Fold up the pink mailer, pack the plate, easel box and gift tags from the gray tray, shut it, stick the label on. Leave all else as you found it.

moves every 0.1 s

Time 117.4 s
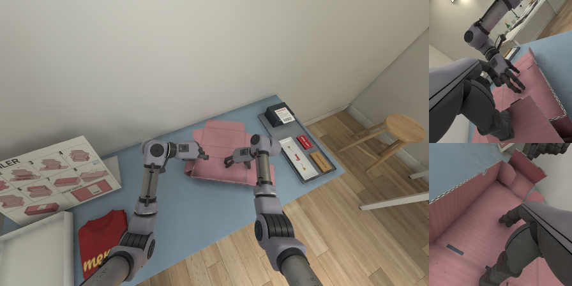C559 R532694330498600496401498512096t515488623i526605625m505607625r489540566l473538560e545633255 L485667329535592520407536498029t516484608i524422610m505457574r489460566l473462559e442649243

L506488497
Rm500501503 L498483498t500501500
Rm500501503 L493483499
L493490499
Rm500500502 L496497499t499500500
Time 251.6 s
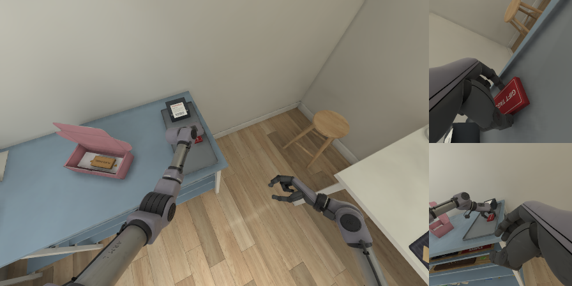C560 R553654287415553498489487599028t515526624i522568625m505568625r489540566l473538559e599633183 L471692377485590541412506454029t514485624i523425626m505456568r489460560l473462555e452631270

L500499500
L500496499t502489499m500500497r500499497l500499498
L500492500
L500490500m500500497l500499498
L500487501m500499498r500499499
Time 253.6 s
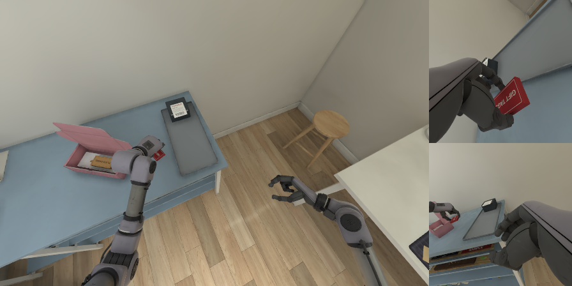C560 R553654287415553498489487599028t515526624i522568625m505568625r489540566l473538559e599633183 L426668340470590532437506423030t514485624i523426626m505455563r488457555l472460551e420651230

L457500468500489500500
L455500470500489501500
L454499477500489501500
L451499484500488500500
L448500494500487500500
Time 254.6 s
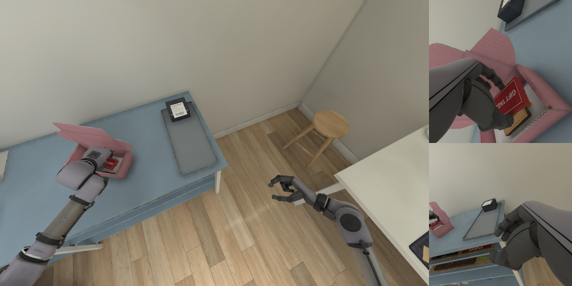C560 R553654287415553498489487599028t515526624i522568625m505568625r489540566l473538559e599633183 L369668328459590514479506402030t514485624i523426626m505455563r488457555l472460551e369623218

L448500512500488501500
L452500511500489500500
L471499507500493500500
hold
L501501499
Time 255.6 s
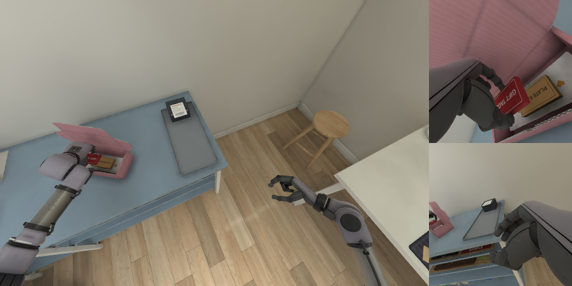C560 R553654287415553498489487599028t515526624i522568625m505568625r489540566l473538559e599633183 L350668333457590508494506400030t515485624i523426626m505455563r488457555l472459551e367619224

hold
hold
hold
L501508508
L503517515
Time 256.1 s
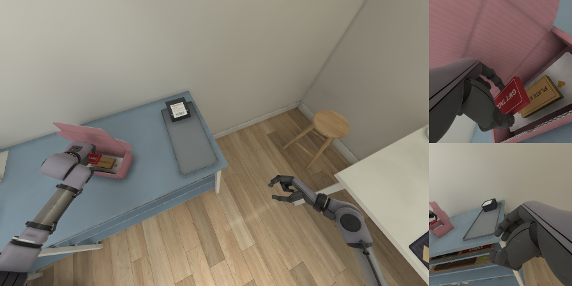C560 R553654287415553498489487599028t515526624i522568625m505568625r489540566l473538559e599633183 L350669334457590507494505400030t515485624i523426626m505455563r488457555l472459551e369622225

L505525512
L502527504
L499521499t500489498
L500513499
L500513500
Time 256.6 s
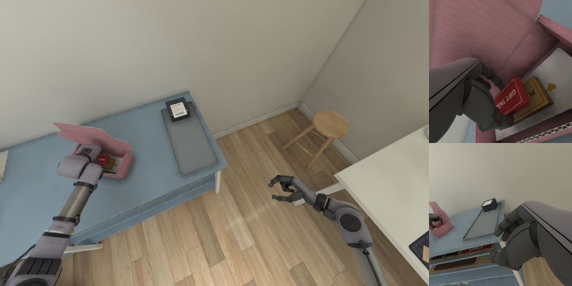C560 R553654287415553498489487599028t515526624i522568625m505568625r489540566l473538559e599633183 L351680337457590507494505400029t514485624i523426626m505455563r488457555l472459551e379631229

L500516500
L500515500t502490499
L500509500
L500504500
hold
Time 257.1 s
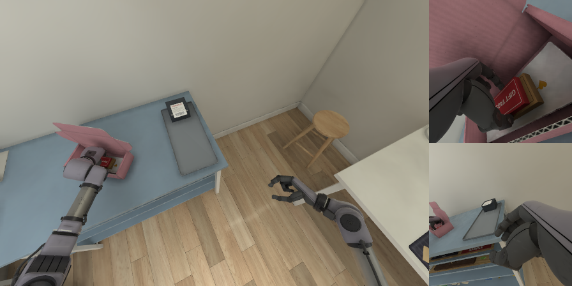C560 R553654287415553498489487599028t515526624i522568625m505568625r489540566l473538559e599633183 L351686337457590508494506400030t514485624i523426625m505455563r488457555l472459551e382634230

hold
Lt501495500i499505500
Lt499500500i500501500
Lt500501500i500499500
hold
Lt500501500i500499500
Li500499500
Lt501505500i501495500m500500501
Lt501507500i501491500m500501505r500502505l500502504
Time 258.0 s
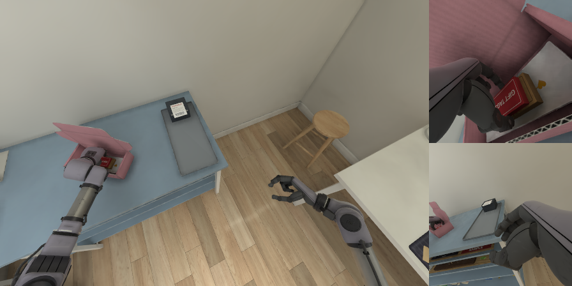C560 R553654287415553498489487599028t515526624i522568625m505568625r489540566l473538559e599633183 L351687337457590507494506400034t514488624i523423626m505455563r488457555l472459551e382634230

Lt501505500m500501506r500501505l500501504
Lt500501500m500500506r500501505l500501504
Lt500499500i500499500m500500506r500501505l500501504
Lm500501505r500501505l500501504
L500498500m500501504r500501504l500501503
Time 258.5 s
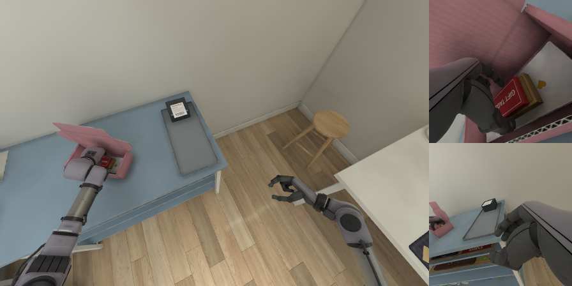C560 R553654287415553498489487599028t515526624i522568625m505568625r489540566l473538559e599633183 L351686337457590508494506400041t515492624i524415626m505456573r489459564l473462558e382634230

L500494500
L500485500
L500474500
L499470500
L499475500
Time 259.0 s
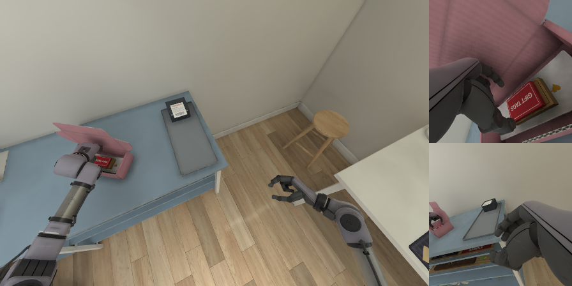C560 R553654287415553498489487599028t515526624i522568625m505568625r489540566l473538559e599633183 L351675337457590508494506400041t515492624i524415626m505457574r489460566l473462559e377629229

L499479496500500500500
L497479488
L506481484499501496500
L525488486498503489500
L538493488497505484500
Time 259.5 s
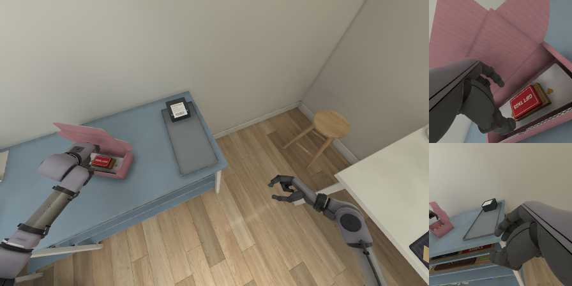C560 R553654287415553498489487599028t515526624i522568625m505568625r489540566l473538559e599633183 L358666331467594507492505400041t515492624i524415626m505457574r489460566l473462559e365616223

L542495489497505482500
L541494489497505482500
L541494489497506482500
L541494489496506482500
L541494489496505482500
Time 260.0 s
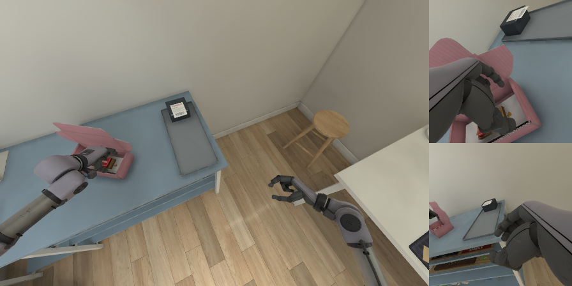C560 R553654287415553498489487599028t515526624i522568625m505568625r489540566l473538559e599633183 L380664324495600503483502401041t515492624i524415626m505457574r489460566l473462559e355599222

L542494489497505482500
L542495489497505481500
L542495490497505481500
L541495490497505482500
L541495490497505482500
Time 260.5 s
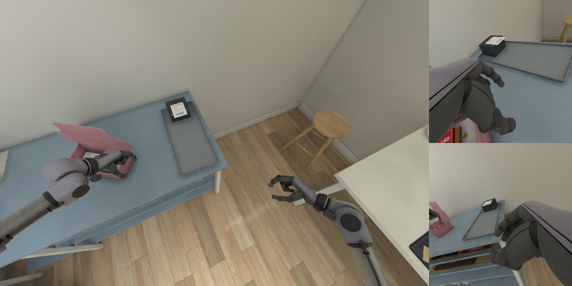C560 R553654287415553498489487599028t515526624i522568625m505568625r489540566l473538559e599633183 L406661317532595494474503404041t515492624i524415626m505457574r489460566l473462559e353594223

L541495490497505483500
L541495490497505483500
L542496489497506482500
L541496489497506482500
L541496489497505483500
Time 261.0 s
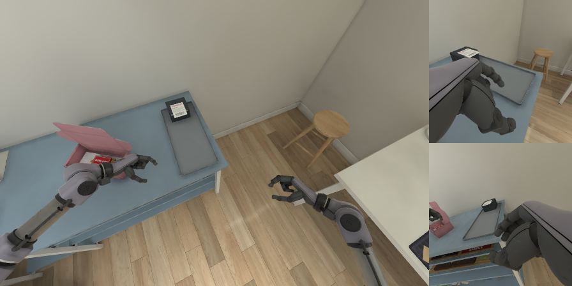C560 R553654287415553498489487599028t515526624i522568625m505568625r489540566l473538559e599633183 L430658310559579484466507406041t515492624i524415626m505457574r489460566l473462559e360609220

L542496490497505483500
L543496489497505482500
L542497490497505483500
L541497490497505483500
L533497492497504486500
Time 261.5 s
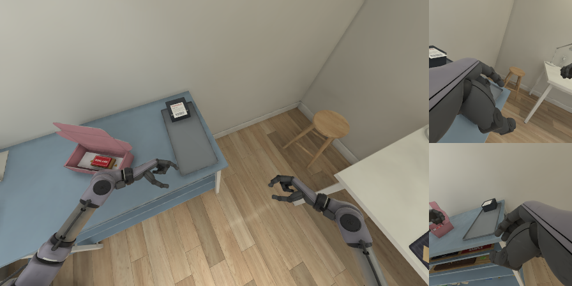C560 R553654287415553498489487599028t515526624i522568625m505568625r489540566l473538559e599633183 L454655303579555473460513409041t515492624i524415626m505457574r489460566l473462559e376630217

L515499496
hold
L498500500
L500500500
B500502500
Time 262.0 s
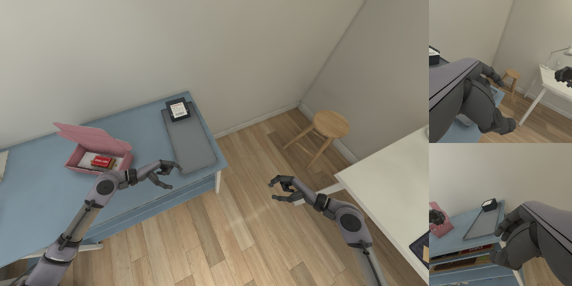C560 R553654287415553498489487599028t515526624i522568625m505568625r489540566l473538559e599633183 L456654302580553472460513409041t515492624i524415626m505457574r489460566l473462559e379633217

B499506500
B498513499
B496520499
B495527499
B495533499
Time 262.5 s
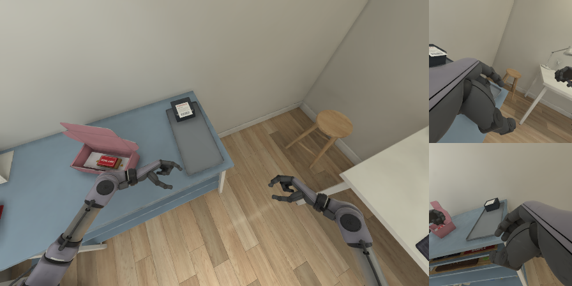C560 R554657285415553497488487598028t515526624i522568625m505568625r489540566l473538559e603636181 L457657299581553473461513409041t515492624i524415626m505457574r489460566l473462559e383636213

B494539498
B492545498
B491550498
B491554498
B491558497
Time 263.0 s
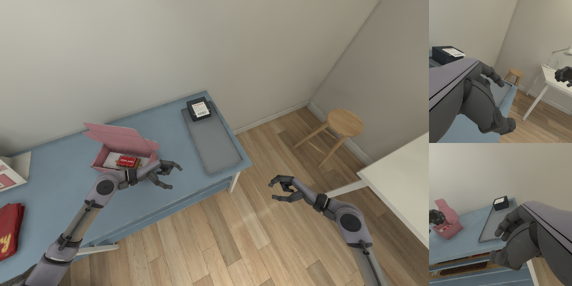C560 R552655286415553495486487598028t515526624i522568625m505568625r489540566l473538559e604634183 L454655299581553474462513408041t515492624i524415626m505457574r489460566l473462559e383634211

B490562497
B489565497
B489567497
B489568497
B489569497
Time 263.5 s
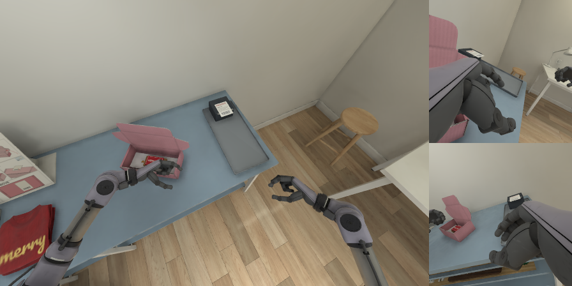C561 R553652284415553497488487598028t515526624i522568625m505568625r489540566l473538559e604631180 L455652298581553473461513409041t515492624i524415626m505457574r489460566l473462559e384631211

B489570497
B488571497
B488571497
B489568497
B489565497
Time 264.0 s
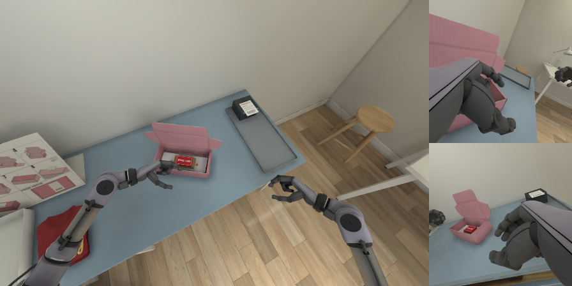C560 R550654289415553496487487598028t515526624i522568625m505568625r489540566l473538559e603633185 L453654302581553474462513409041t515492624i524415626m505457574r489460566l473462559e383633215

B490562497
B490560497
B491555497
B492551498
B492546498
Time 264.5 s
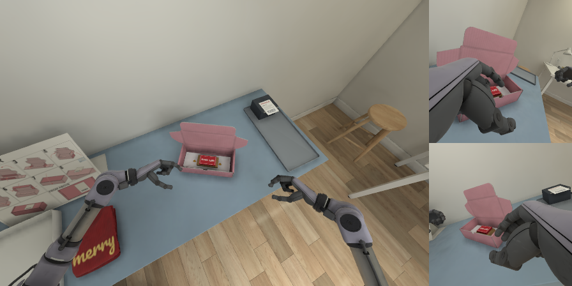C560 R555655288415553495486487598028t515526624i522568625m505568625r489540566l473538559e607634185 L457655300581553475463513408041t515492624i524415626m505457574r489460566l473462559e386634212

B493541498
B494534498
B496527499
B497521499
B498515500
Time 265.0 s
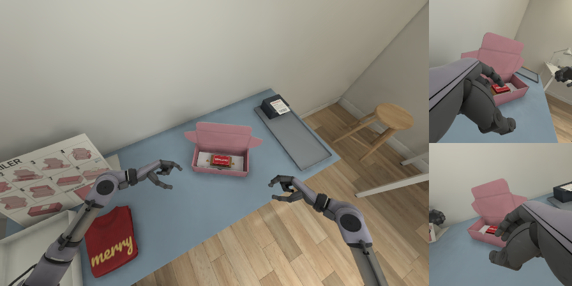C560 R557658287415553496487487598028t515526624i522568625m505568625r489540566l473538559e607637184 L460658301581553474462513409041t515492624i524415626m505457574r489460566l473462559e386637214

B498508500
hold
hold
hold
hold
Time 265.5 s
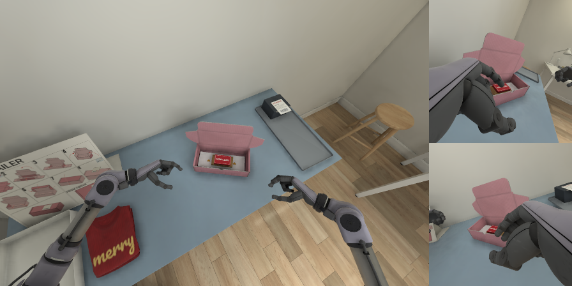C560 R558658287415553496487487598028t515526624i522568625m505568625r489540566l473538559e607636184 L461658301581553474462513409041t515492624i524415626m505457574r489460566l473462559e386637214

hold
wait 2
Rt499496501i500505501m500497498
Rt499486502i501516502m500485488
Rt499473501i502525501m500477470
Rt500469498i503530498m500479461
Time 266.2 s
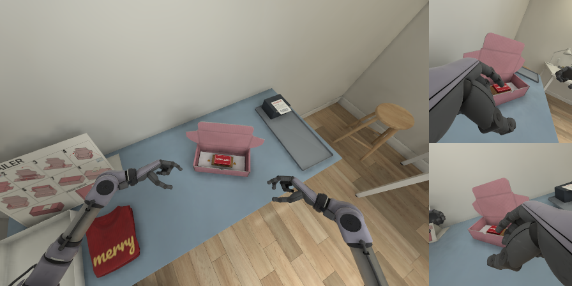C560 R558658287415553496487487598041t514512626i524584628m505552611r489540566l473538559e607636184 L461658301581553474462513409041t515492624i524415626m505457574r489460566l473462559e386637214

Rt501476497i502521497m500491468
Rm500499479
hold
Rm500500495
R500500501t500501500i500495501 L500499501i500501500
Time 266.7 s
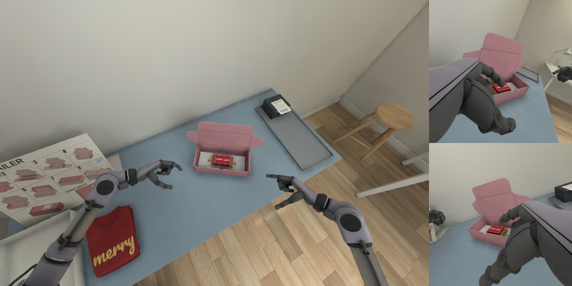C560 R558658287415553496487487598071t515488623i526605625m505544575r489540566l473538559e607636184 L461658301581553474462513409041t515492624i524415626m505457574r489460566l473462559e386637214

R499496508499501502500t500504501i499492501 L501496507499498499500t500496500i499505500
R499491516498503503500t500507501i499490501 L502492515497496497500t500492500i499508500
R498489521498504504500t500509501i499490500 L503489520497496496500t500490500i499510500
R498490521498504504500t500511500i499490500 L503489520497496497500t500490500i499511500
R498490521498504504500t500511500i499489500 L503489519497495497500t500492500i499511500
